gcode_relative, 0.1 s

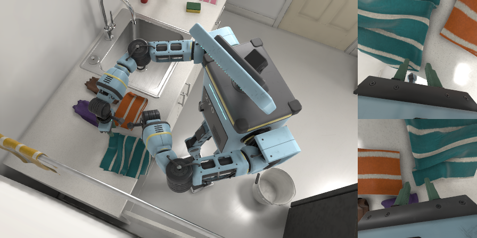R 531 -156 956, -8 13 -99, 43 90 8, 38. L 383 -69 951, 15 0 -99, -47 -88 -7, 42. Base. Camera 472 400 2173, -21 -38 -90, -94 34 7

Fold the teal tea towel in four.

T1 G91 G1 X-0.2 Y-0.5 Z-5.7 A0.1 B0.0 C0.2 S37.6
T2 G91 G1 X-0.3 Y0.1 Z-4.8 A0.1 B0.0 C0.5 S42.1
